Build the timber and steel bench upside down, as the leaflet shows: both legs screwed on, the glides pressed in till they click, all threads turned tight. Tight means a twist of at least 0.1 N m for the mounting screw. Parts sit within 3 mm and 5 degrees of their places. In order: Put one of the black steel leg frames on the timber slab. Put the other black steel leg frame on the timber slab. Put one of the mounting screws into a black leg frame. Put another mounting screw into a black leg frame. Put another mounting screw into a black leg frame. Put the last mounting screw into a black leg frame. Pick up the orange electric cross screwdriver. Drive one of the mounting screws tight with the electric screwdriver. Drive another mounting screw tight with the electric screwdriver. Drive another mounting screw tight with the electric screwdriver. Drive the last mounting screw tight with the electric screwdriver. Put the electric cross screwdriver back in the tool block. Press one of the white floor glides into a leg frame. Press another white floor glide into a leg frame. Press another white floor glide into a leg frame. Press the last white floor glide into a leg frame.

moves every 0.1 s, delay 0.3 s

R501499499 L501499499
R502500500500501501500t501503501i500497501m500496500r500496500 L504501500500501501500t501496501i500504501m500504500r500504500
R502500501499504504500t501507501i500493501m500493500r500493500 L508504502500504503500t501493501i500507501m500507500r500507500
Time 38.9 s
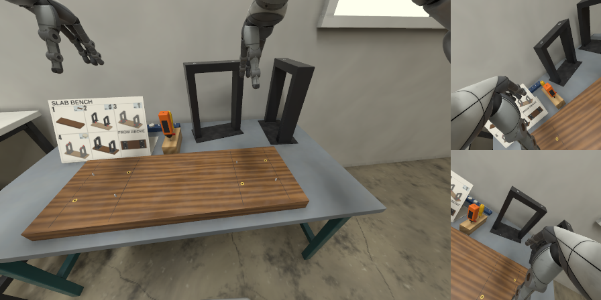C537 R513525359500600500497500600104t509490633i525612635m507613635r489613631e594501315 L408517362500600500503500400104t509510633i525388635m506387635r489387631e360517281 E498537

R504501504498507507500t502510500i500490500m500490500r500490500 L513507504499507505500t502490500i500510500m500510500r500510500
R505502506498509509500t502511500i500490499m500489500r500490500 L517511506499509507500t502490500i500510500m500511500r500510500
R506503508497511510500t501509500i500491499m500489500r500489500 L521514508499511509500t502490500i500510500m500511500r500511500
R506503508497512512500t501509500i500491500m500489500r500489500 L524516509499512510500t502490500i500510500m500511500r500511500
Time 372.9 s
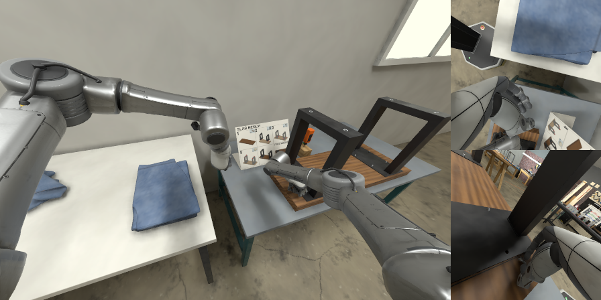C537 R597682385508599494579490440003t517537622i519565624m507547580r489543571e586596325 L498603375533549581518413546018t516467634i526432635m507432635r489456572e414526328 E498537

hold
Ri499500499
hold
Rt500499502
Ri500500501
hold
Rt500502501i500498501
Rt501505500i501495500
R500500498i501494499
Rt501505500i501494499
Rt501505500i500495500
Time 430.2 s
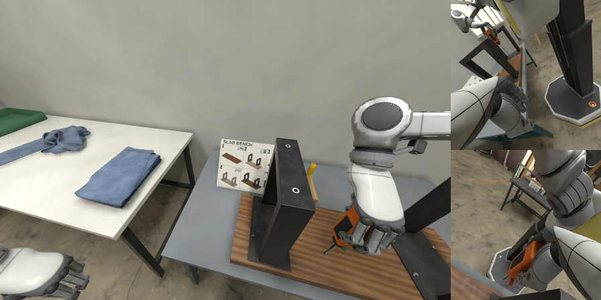C537 R565586291502600502483502402036t514524634i525575636m507577636r488567631e636517280 L406621274500600500400500491022t515468634i526430635m507431635r489456571e358603202 E498537

R461498493500481501500t504541484r501498500e454484550
R457502497500482501500t504541484e444487552
R454506502499482501500t504541484r501499500e437492552
R452510507499482501500t504541484r500502500e431496548
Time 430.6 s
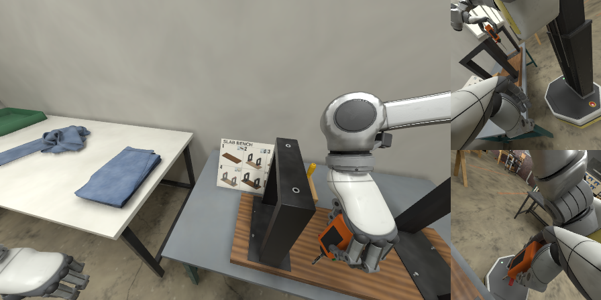C537 R552583286501600502511501401036t514524634i525575636m507577636r488568631e620509299 L406621274500600500400500491022t515468634i526430635m507431635r489456571e358603202 E498537

R451514510500482501500t504541484r500503500e429502543
R452519514501482502500t504541484r500501500e431508536 L501499499
R455522518500482502500t504541484r500497499e436512529
R459525522500483502500t504541484r500496499
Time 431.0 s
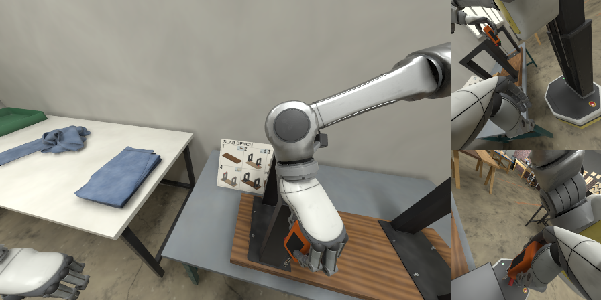C537 R532587288502600501538500407036t514524634i525575636m507577636r488568631e591507320 L406621274500600500400500491022t515468634i526430635m507431635r489456571e359603201 E498537

R463527525501483501500t504541484r500498500
R468530527501482501500t504541484r501500500
R474532529501481501500t504541484r501502500
R484532530501481502500t504541484r501502500
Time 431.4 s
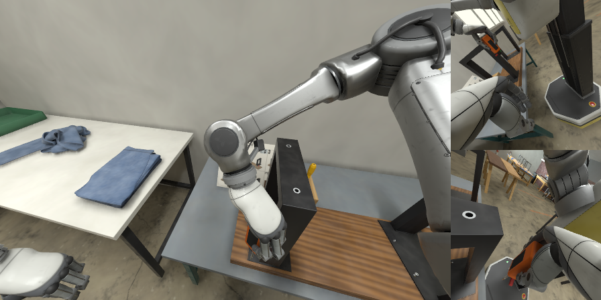C537 R513597296500600501560500420036t514524634i525575636m507577636r488567631e566513331 L406621274500600500400500491022t515468634i526430635m507431635r489456571e359603201 E498537

R494531529501481501500t504541484r500499500
R504529528501481501500t504541484r500496499
R511527526501481501500t504541484i497475491r500497499
R520525524501481501500t504541484r500501500
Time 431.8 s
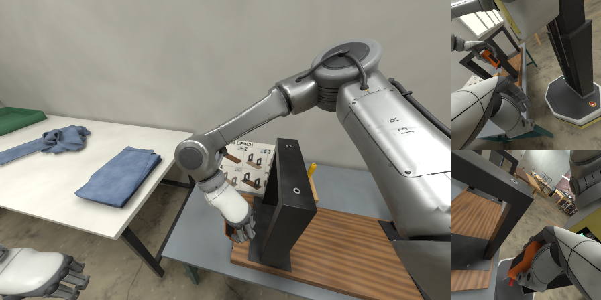C537 R504611309499600501580501440036t514524634i526575636m507577636r489568631e554524335 L406621274500600500400500491022t515468634i526430635m507431635r489456571e359603201 E498537

R527523522501481500500t504541484e511506502
R534520520501481500500t504541484r501500500e518502501
R538518518501482500500t504541484r501498500e522501500
R538515516501484500500t504541484e524500499
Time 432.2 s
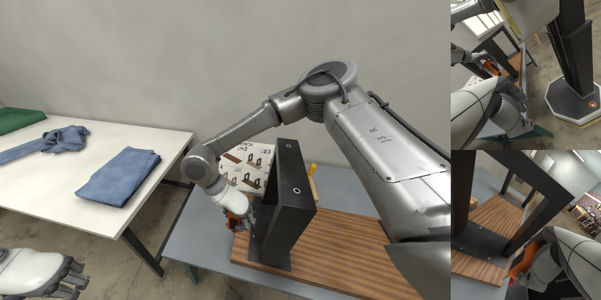C537 R509623320498600500593502464036t514524634i526575636m507577636r488568631e555529337 L406621273500600500400500491022t515468634i526430635m507431635r489456571e359603201 E498537

R533512513501486500500t504541484r500499500e521500498
R524508508500490500500t504541484r500502500e515499498
R517504505500493500500t504541484
R509501503t504541484r500501500
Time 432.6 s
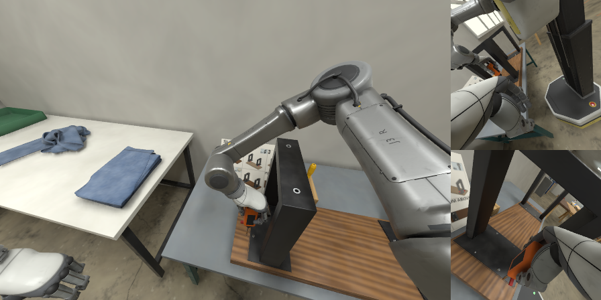C537 R524631327498600500599502489036t514524634i526575636m507577636r489567631e565529336 L406621273500600500400500491022t515468634i526430635m507431635r489456571e359603201 E498537

Rt504541484r500497499
R502499499t504541484
Rt504541484r501498500
Rt504541484r501500500
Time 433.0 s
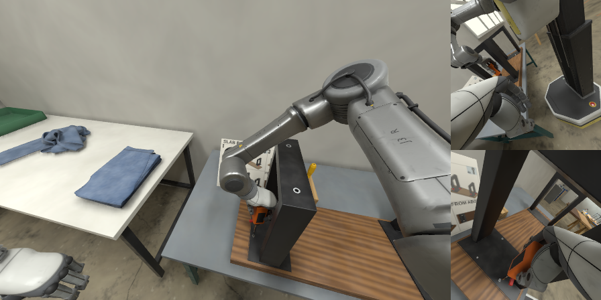C537 R529633329497600500600503498036t514524634i526575636m507577636r488568631e568529336 L406621273500600500400500491022t515468634i526430635m507431635r489456571e359603201 E498537

Rt504541484
R502498499t504541484r500501501
Rt504541484r500499500
R502498499t504541484r500500501
Rt504541484r500503501
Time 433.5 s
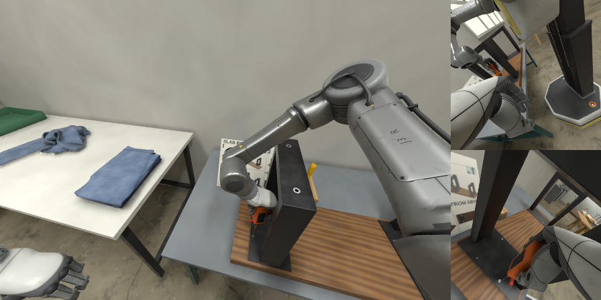C537 R530633329498600500600502498036t514524634i526575636m507577636r489568631e568529336 L406621273500600500400500491022t515468634i526430635m507431635r489456571e359603201 E498537

Rt504541484
R501499499t504541484
R500501499t504541484
R499504498501500499500t504541484
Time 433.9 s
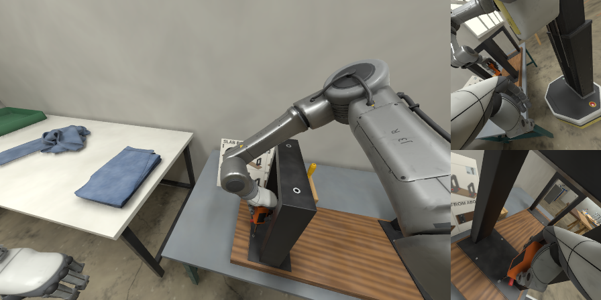C537 R530632329498600500600502498036t514524634i526575636m507577636r488568632e568528336 L406621273500600500400500491022t515468634i526430635m507431635r489456571e359603201 E498537

R498507497501500498500t504541484
R497508497501500498500t504541484
R498507498t504541484
R500505498t504541484
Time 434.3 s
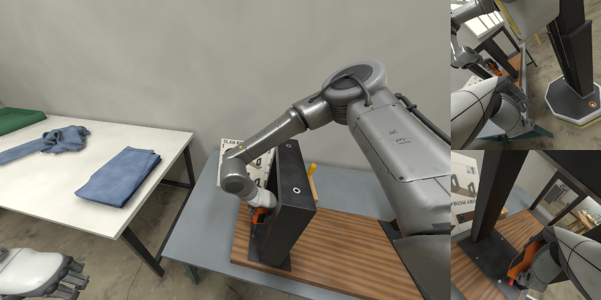C537 R530634329499600501600501498036t514524634i526575636m507577636r488569632e566530337 L406621273500600500400500491022t515468634i526430635m507431635r489456571e359603201 E498537

R501503499t504541484
R501500499t504541484r501501500
Rt504541484
Rt504541484
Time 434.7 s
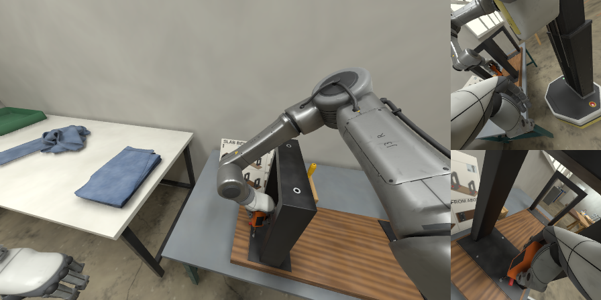C537 R529638329500600501600500498036t514524634i526575636m507577636r488569632e564533337 L406621273500600500400500491022t515468634i526430635m507431635r489456571e359603201 E498537

Rt504541484
R501500499t504541484r500500499
R501501499t504541484
R501503499t504541484r500499500
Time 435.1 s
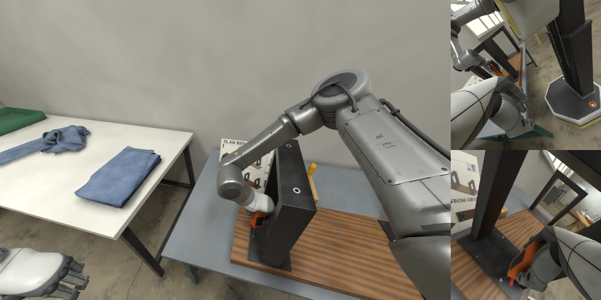C537 R529638329500600501600500498036t514524634i526575636m507577636r489568632e564533337 L406621273500600500400500491022t515468634i526430635m507431635r489456571e359603201 E498537

R501506499t504541484r500497499
R501507499t504541484
R501506499t504541484r500499500
R502505500t504541484
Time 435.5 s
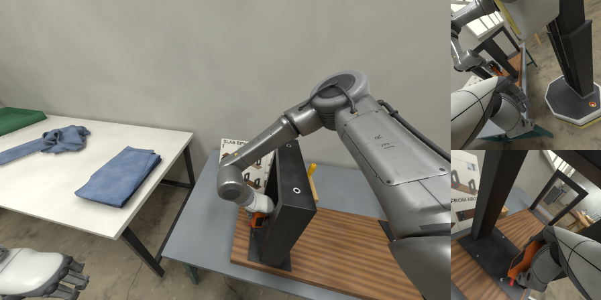C537 R529639329500600501600500498036t514524634i526575635m507577635r488568631e564534338 L406621274500600500400500491022t515468634i526430635m507431635r489456571e359603201 E498537

R502504500t505541484i497476492r501497499
Rt504541485r501498499
Rt504540485
Rt504541484
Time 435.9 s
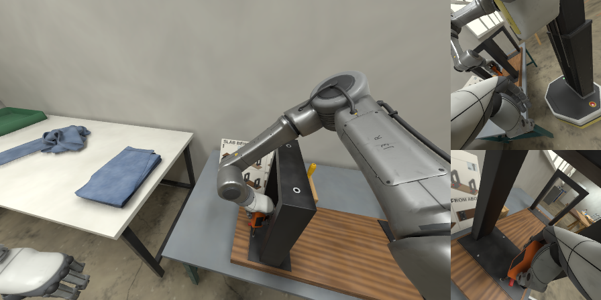C537 R529639329500600501600500498036t514524634i526575635m507577635r488567631e564534338 L406621274500600500400500491022t515468634i526430635m507431635r489456571e359603202 E498537

Rt504541485r500497499
R501504499500500500500t505541485
Rt505541484
Rt505541484
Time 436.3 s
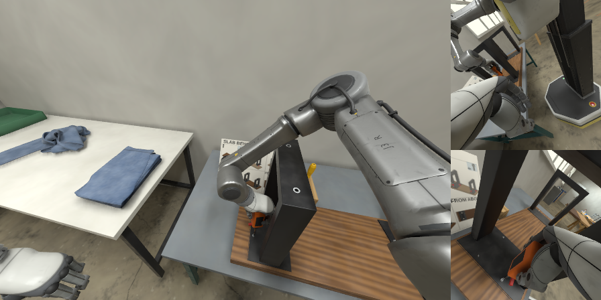C537 R529639329500600501600500498036t514524634i525575635m507577635r489567630e564534338 L406621274500600500400500491022t515468634i526430635m507431635r489456571e359603202 E498537

R502504498t504541484
Rt504541484
R501504499t504541484
Rt504541484
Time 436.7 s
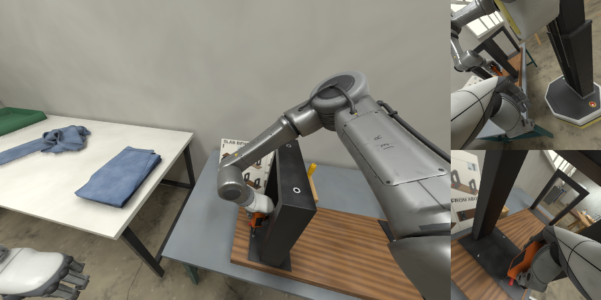C537 R529639329500600502600500498036t514524634i525575635m507577635r488567630e564534338 L406621274500600500400500491022t515468634i526430635m507431635r489456571e359603202 E498537

R501504499t504541484
Rt504540484
Rt504540484
R501504499t504541484
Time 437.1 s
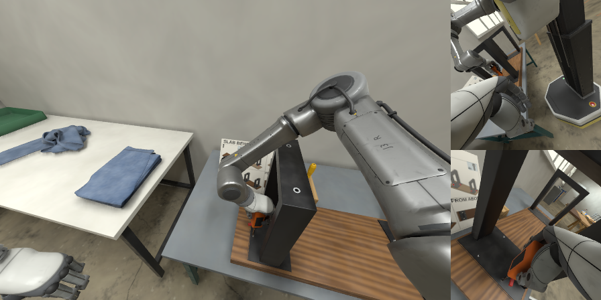C537 R529639329500600502600500498036t514524634i525575635m507577635r488567630e564534338 L406621274500600500400500491022t515468634i526430635m507431635r489456571e359603202 E498537

R501504499t504541485
Rt504541485
R502505499t504541485
Rt504541485
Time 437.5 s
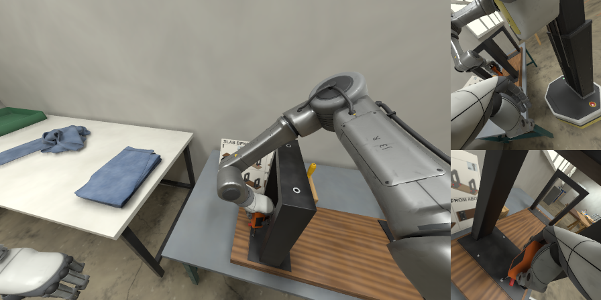C537 R529640329500600502600500498036t514524634i525575635m507577635r488567630e563534338 L406621274500600500400500491022t515468634i526430635m507431635r489456571e359603202 E498537

Rt504541485
R501504499t504541485
Rt504541485
Rt504541485
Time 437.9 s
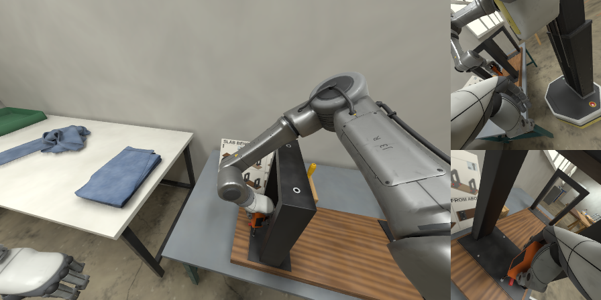C537 R529640329500600502600500498036t514524634i525575635m507577635r488567630e564535338 L406621274500600500400500491022t515468634i526430635m507431635r489456571e359603202 E498537

R502504498t504541485
Rt504541485
R501504499t504541485
Rt504541485
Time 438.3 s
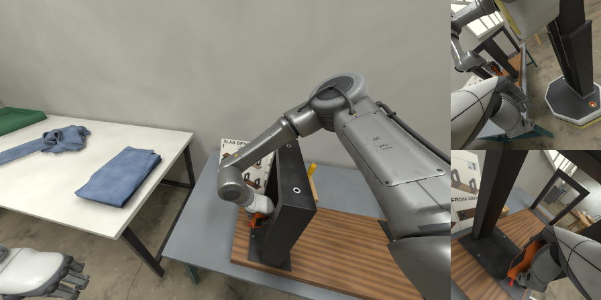C537 R529640329500600502600500498036t514524634i525575635m507577635r488567630e564535338 L406621274500600500400500491022t515468634i526430635m507431635r489456571e359603202 E498537

R501504499t504541485
Rt504541485
Rt504541485
R502504499t504541485
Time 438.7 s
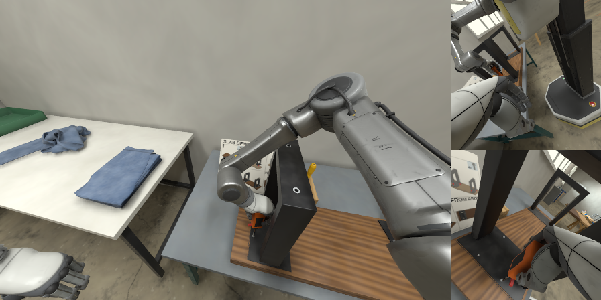C537 R529640329500600502600500498036t514524634i525575635m507577635r488567630e564535338 L406621274500600500400500491022t515468634i526430635m507431635r489456571e359603202 E498537

Rt504541485
R501504499t504541485
Rt504541485
R501504499t504541485
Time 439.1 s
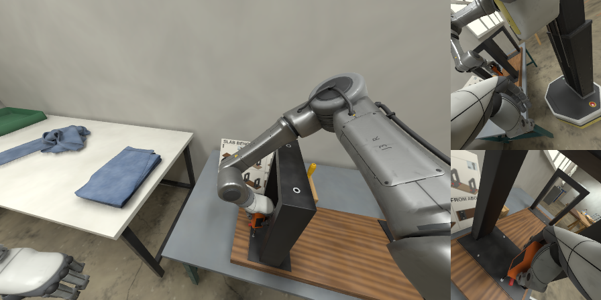C537 R529640329500600502600500498036t514524634i525575635m507577635r488567630e563535338 L406621274500600500400500491022t515468634i526430635m507431635r489456571e359603202 E498537

Rt504541485
R502505499t504541485
Rt504541485
Rt504541485
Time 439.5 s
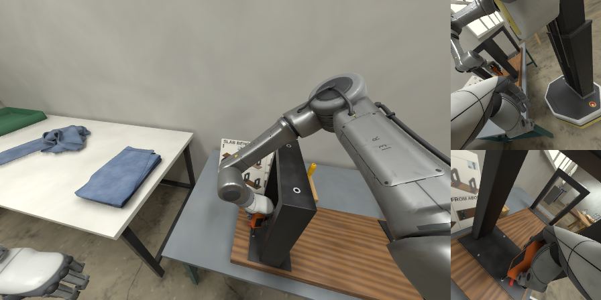C537 R529640329500600502600500498036t514524634i525575635m507577635r488567630e564535338 L406621274500600500400500491022t515468634i526430635m507431635r489456571e359603202 E498537

R501504499t504541485
Rt504541485
Rt504541485
R501505499t504541485
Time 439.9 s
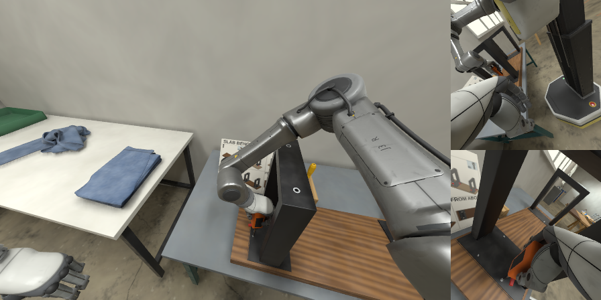C537 R529641329500600502600500498036t514524634i525575635m507577635r488567630e563535338 L406621274500600500400500491022t515468634i526430635m507431635r489456571e359603202 E498537

Rt504541485
Rt504541485
Rt504541485
R501504499t504541485
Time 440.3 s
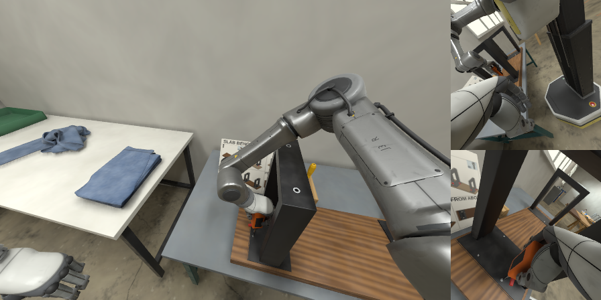C537 R529641329500600502600500498036t514524634i525575635m507577635r488567630e563535338 L406621274500600500400500491022t515468634i526430635m507431635r489456571e359603202 E498537

Rt504541485
Rt504541485
R501505499t504541485
Rt504541485
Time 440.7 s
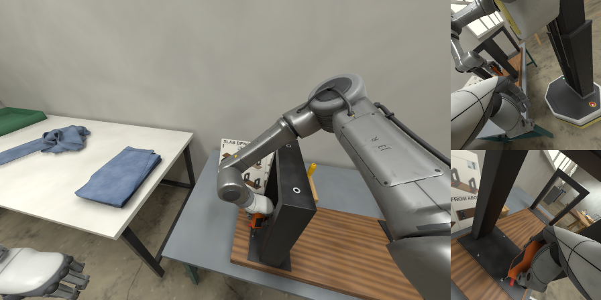C537 R529641329500600502600500498036t514524634i525575635m507577635r488567630e563535338 L406621274500600500400500491022t515468634i526430635m507431635r489456571e359603202 E498537

Rt504541485
Rt504541485
Rt504541485
Rt504541485
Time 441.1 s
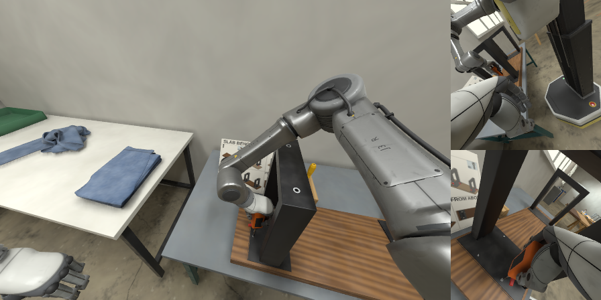C537 R529641329500600502600500498036t514524634i525575635m507577635r488567630e563535338 L406621274500600500400500491022t515468634i526430635m507431635r489456571e359603202 E498537

Rt504541485
Rt504541485
Rt504541485
Rt504541485
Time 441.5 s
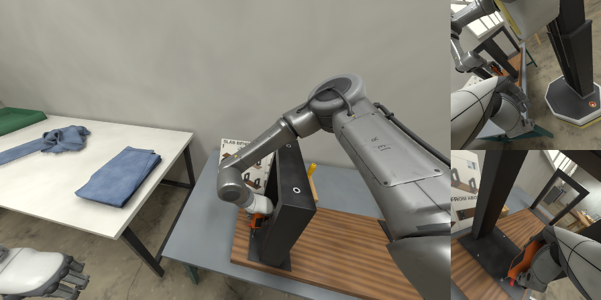C537 R529641329500600502600500498036t514524634i525575635m507577635r488567630e563535338 L406621274500600500400500491022t515468634i526430635m507431635r489456571e359603202 E498537

Rt504541485
R502504499t504541485
Rt504541485
R501505499t504541485
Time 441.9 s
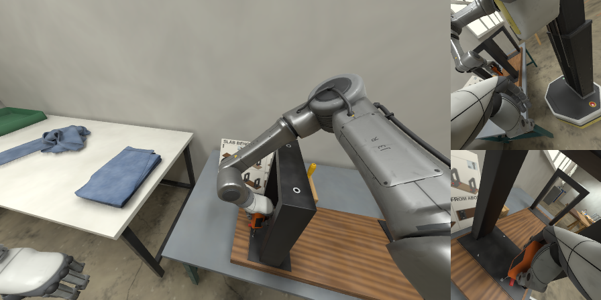C537 R529641329500600502600500498036t514524634i525575635m507577635r488567630e563535338 L406621274500600500400500491022t515468634i526430635m507431635r489456571e359603202 E498537

Rt504541485
Rt504541485
Rt504541485
Rt504541485
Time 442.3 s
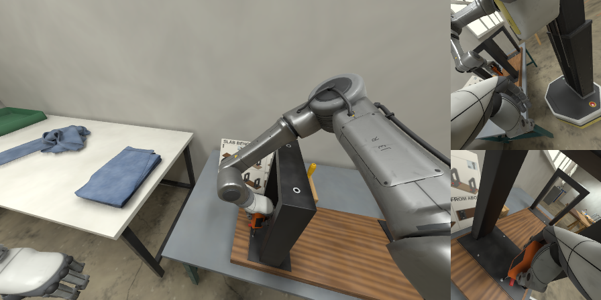C537 R529641329500600502600500498036t514524634i525575635m507577635r488567630e563535338 L406621274500600500400500491022t515468634i526430635m507431635r489456571e359603202 E498537

Rt504541485
Rt504541485
Rt504541485
Rt504541485
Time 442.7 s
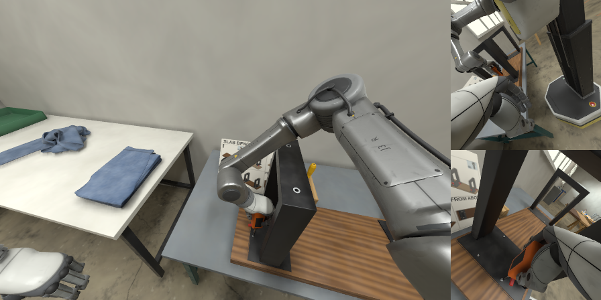C537 R529641329500600502600500498036t514524634i525575635m507577635r488567630e563535338 L406621274500600500400500491022t515468634i526430635m507431635r489456571e359603202 E498537

Rt504541485
Rt504541485
Rt504541485
Rt504541485
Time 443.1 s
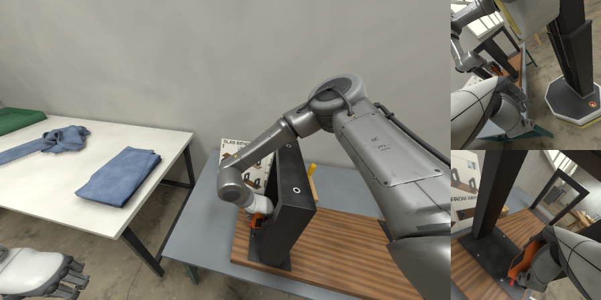C537 R529641329500600502600500498036t514524634i525575635m507577635r488567630e563535338 L406621274500600500400500491022t515468634i526430635m507431635r489456571e359603202 E498537

Rt504541485
Rt504541485
Rt504541485
Rt504541485
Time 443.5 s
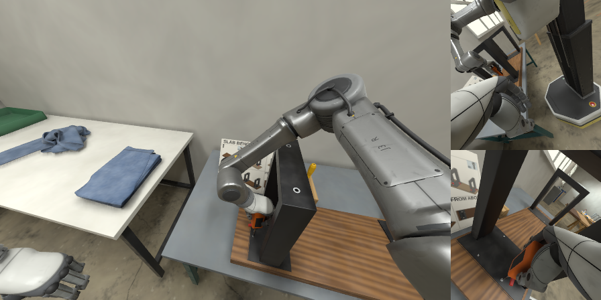C537 R529641329500600502600500498036t514524634i525575635m507577635r488567630e563535338 L406621274500600500400500491022t515468634i526430635m507431635r489456571e359603202 E498537

Rt504541485
Rt504541485
Rt504541485
Rt504541485
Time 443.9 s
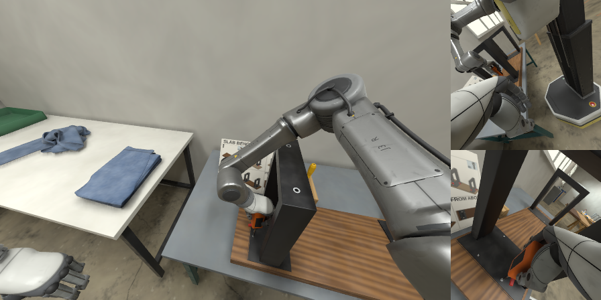C537 R529641329500600502600500498036t514524634i525575635m507577635r488567630e563535338 L406621274500600500400500491022t515468634i526430635m507431635r489456571e359603202 E498537

Rt504541485
Rt504541485
Rt504541485
Rt504541485
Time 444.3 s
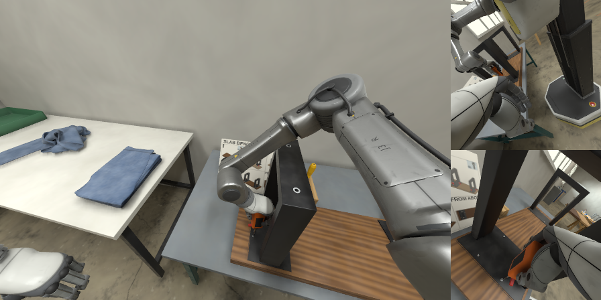C537 R529641329500600502600500498036t514524634i525575635m507577635r488567630e563535338 L406621274500600500400500491022t515468634i526430635m507431635r489456571e359603202 E498537

Rt504541485
Rt504541485
Rt504541485r500498500
Rt504541485
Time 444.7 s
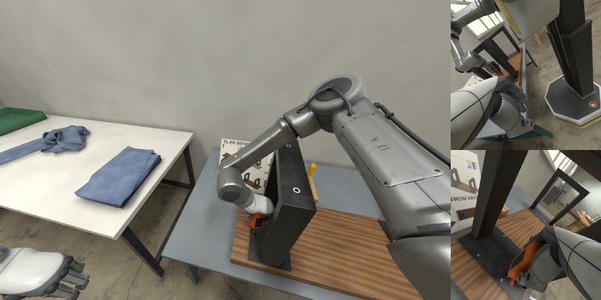C537 R529641329500600502600500498036t514524634i525575635m507577635r488567630e563535338 L406621274500600500400500491022t515468634i526430635m507431635r489456571e359603202 E498537

Rt504541485r500499500
Rt504541485r500501500
Rt504541485
Rt504541485r501500500
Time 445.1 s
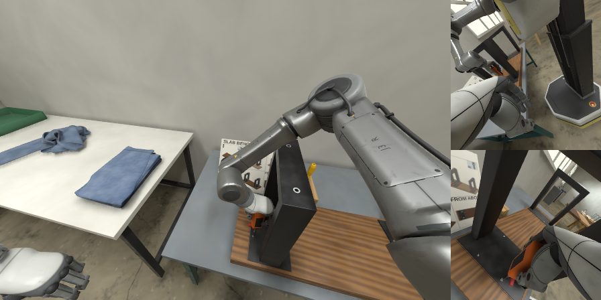C537 R529641329500600502600500498036t514524634i525575635m507577635r488566630e563535338 L406621274500600500400500491022t515468634i526430635m507431635r489456571e359603202 E498537

Rt504540485r501497499
Rt504540485
Rt504540485
Rt504541485r500498500
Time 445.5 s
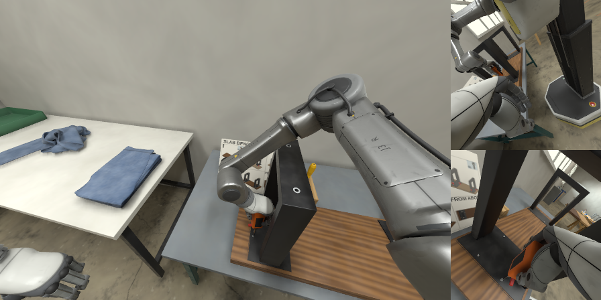C537 R529641329500600502600500498036t514524634i525575635m507577635r488567630e563535338 L406621274500600500400500491022t515468634i526430635m507431635r489456571e359603202 E498537

Rt504541485
Rt504541485r500499500
Rt504541485r500501500
Rt504541485
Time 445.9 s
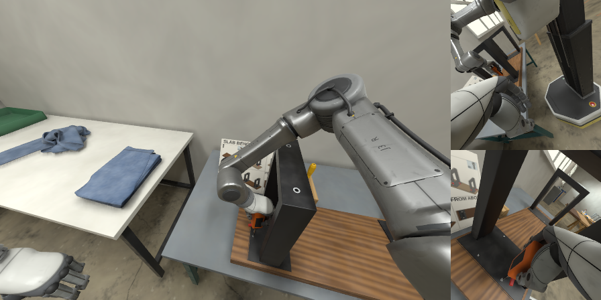C537 R529641329500600502600500498036t514524634i525575635m507577635r488566631e563535338 L406621274500600500400500491022t515468634i526430635m507431635r489456571e359603202 E498537

Rt504540485r500499500
Rt504540485r500497499
Rt504540485
Rt504541485r501500500
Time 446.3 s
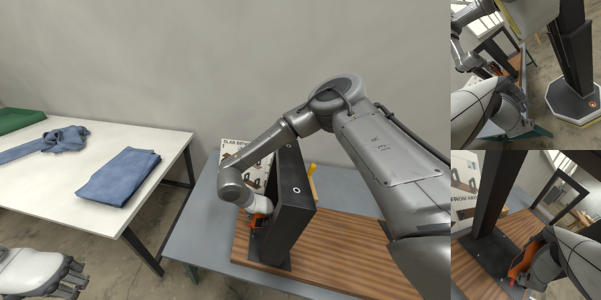C537 R529641329500600502600500498036t514524634i525575635m507577635r488567630e563535338 L406621274500600500400500491022t515468634i526430635m507431635r489456571e359603202 E498537

Rt504541485
Rt504541485r501499500
Rt504540485
Rt504540485
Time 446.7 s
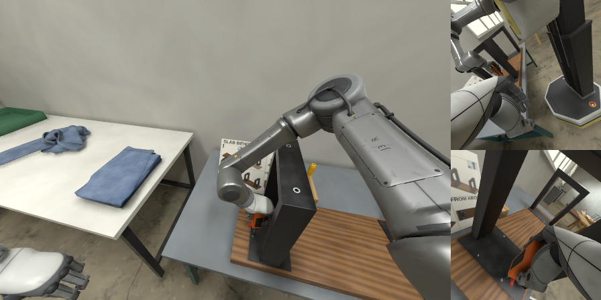C537 R529641329500600502600500498036t514524634i525575635m507577635r488567630e563535338 L406621274500600500400500491022t515468634i526430635m507431635r489456571e359603202 E498537

Rt504540485r500499500
Rt504540485
Rt504540485
Rt504540485r500501500
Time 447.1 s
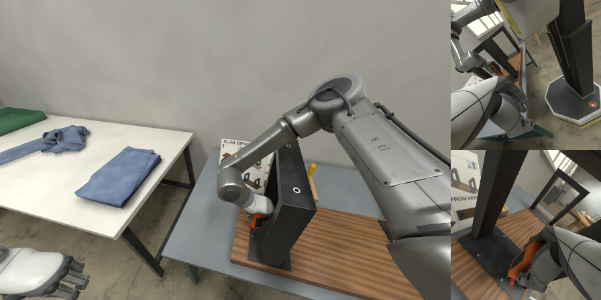C537 R529641329500600502600500498036t514524634i525575635m507577635r489567631e563535338 L406621274500600500400500491022t515468634i526430635m507431635r489456571e359603202 E498537

Rt504540485
Rt504540485r501500500
Rt504540485r500497499
Rt504540485
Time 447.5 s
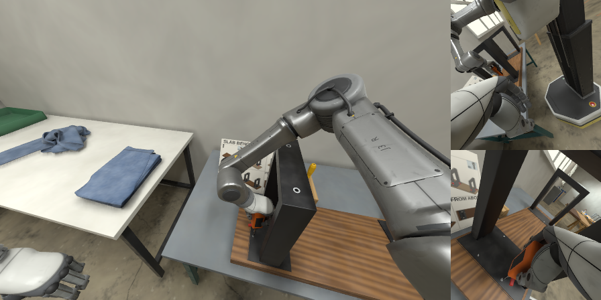C537 R529641329500600502600500498036t514524634i525575635m507577635r488567630e563535338 L406621274500600500400500491022t515468634i526430635m507431635r489456571e359603202 E498537

Rt504540485r500498500
Rt504541485r500499500
Rt504541485r501500500
Rt504540485r500501500
